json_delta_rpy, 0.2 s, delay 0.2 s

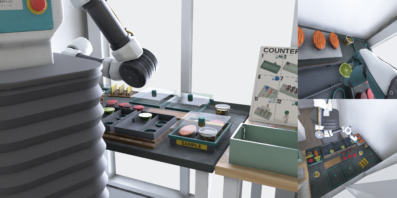R 338 -353 84, 0 0 -100, 94 -34 0, 26, tips 15 18 125, 15 74 126, 6 43 73, -10 41 64, -21 39 59. Base. Camera -825 290 439, 71 -64 -28, -67 -74 -2

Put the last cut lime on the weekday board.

{"arm": {"position": {"x": 0.0, "y": 1.4, "z": -15.5}, "grip": 0.23}}
